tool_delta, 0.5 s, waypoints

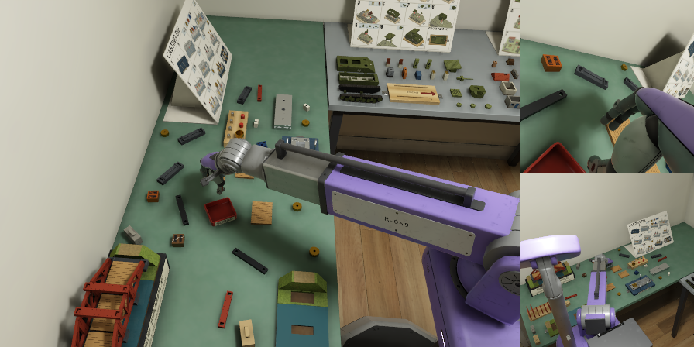R -114 913 766, 1 100 0, -58 0 82, 45, tips 15 17 122, 24 77 123, 6 78 123, -9 31 78, -18 32 70. Base. Camera 975, 1 75 66, 100 -2 0

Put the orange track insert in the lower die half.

R637586510497510562501t500499500i500500501m500500500r500500500l501500500 B500500500
